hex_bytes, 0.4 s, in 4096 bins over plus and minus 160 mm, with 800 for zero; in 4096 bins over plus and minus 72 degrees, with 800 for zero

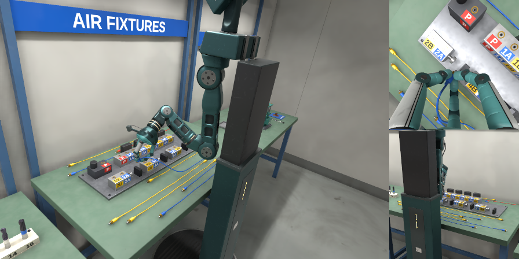R -190 610 963, -32 93 -16, 35 27 89, 7, tips 0 -14 152, 7 4 149, -13 7 152. Base. Camera 730, 5 41 91, 99 -12 0

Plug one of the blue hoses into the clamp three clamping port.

89EB5E6A487C633B36FFF80082A7EB7BF7D77E38307E47DF800800800
